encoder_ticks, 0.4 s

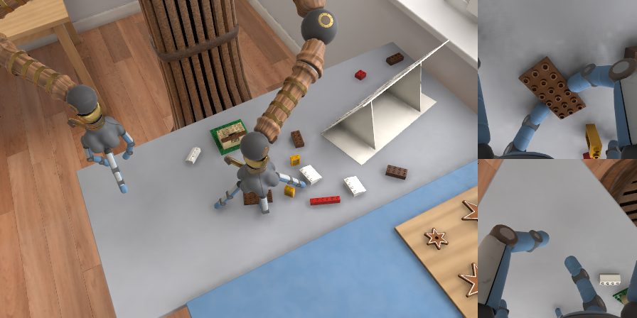R joints 98 81 -121 128 62 -72 -51, 388 -480 123, 0 0 -100, 5 100 0, 41, tips 0 -30 179, 146 0 157, 0 30 179, -146 0 157. L joints 6 58 -91 64 62 -75 50, 683 -97 1, 0 0 -100, -98 22 0, 44, tips 0 33 163, 143 0 160, 0 -31 163, -146 0 157. Torso joints 425. Base. Camera 1342 -357 1197, -56 18 -81, 42 90 -9
3167,2967,671,3506,2758,1225,1472,41,0,-30,179,146,0,157,0,30,179,-146,0,157,2113,2713,1008,2773,2748,1192,2613,44,0,33,163,143,0,160,0,-31,163,-146,0,157,425,0,0,2048

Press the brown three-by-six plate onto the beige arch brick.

3167,2968,672,3506,2758,1225,1472,41,0,-30,179,147,0,156,0,31,179,-147,0,157,2114,2713,1008,2777,2747,1191,2615,28,0,29,161,135,0,167,0,-25,160,-134,0,167,425,0,0,2048
